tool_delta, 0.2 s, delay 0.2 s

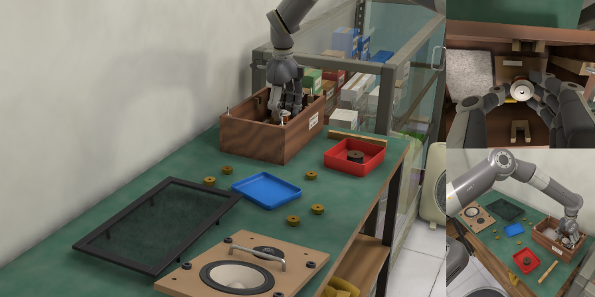R 174 615 1624, 3 100 4, 49 -5 87, 43, tips 0 -31 176, 30 25 177, 0 35 178, -30 25 177. Base. Camera 683, 0 41 91, 100 1 0

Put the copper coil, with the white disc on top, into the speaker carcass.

R500499513500500500485t500508498i500501500m500486496r500500500 B500500500
